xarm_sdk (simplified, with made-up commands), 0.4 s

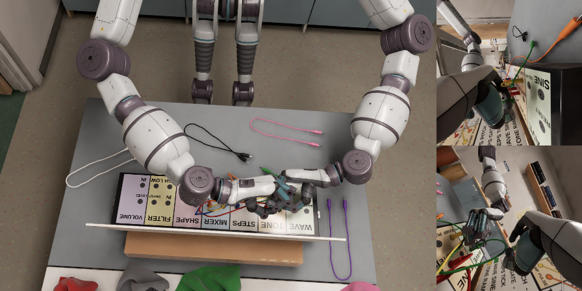R 771 173 191, 37 65 -66, -35 76 55, 6, tips 24 39 134, 26 77 135, 8 54 93. L 734 185 102, 72 -48 -50, 50 86 -10, 0, tips 24 -43 134, 27 -68 136, 9 -56 78. Base. Camera 1063 -10 1194, -43 0 -90, -5 100 3
right.set_servo_cartesian([770.6, 173.1, 190.8, 140.4, 30.7, -178.0])
right.set_gripper_position(44)
right.move_thumb(24.2, 39.2, 133.7)
right.move_index(26.3, 77.2, 135.0)
right.move_middle(8.1, 54.3, 92.7)
left.set_servo_cartesian([733.8, 184.8, 101.8, -168.7, 59.6, 159.5])
left.set_gripper_position(0)
left.move_thumb(24.4, -42.7, 133.9)
left.move_index(27.3, -67.6, 136.3)
left.move_middle(8.7, -55.6, 78.1)
base.move(0.0, 0.0, 0.0)

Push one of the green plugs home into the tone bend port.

right.set_servo_cartesian([770.7, 173.2, 190.9, 140.4, 30.7, -178.0])
right.set_gripper_position(45)
right.move_thumb(23.8, 38.5, 133.7)
right.move_index(26.1, 76.8, 134.8)
right.move_middle(8.0, 54.4, 92.5)
left.set_servo_cartesian([734.8, 185.3, 86.5, -169.6, 60.7, 158.8])
left.move_thumb(24.6, -49.3, 131.2)
left.move_index(28.5, -61.2, 133.1)
left.move_middle(8.7, -55.6, 78.0)
base.move(0.0, 0.1, 0.0)
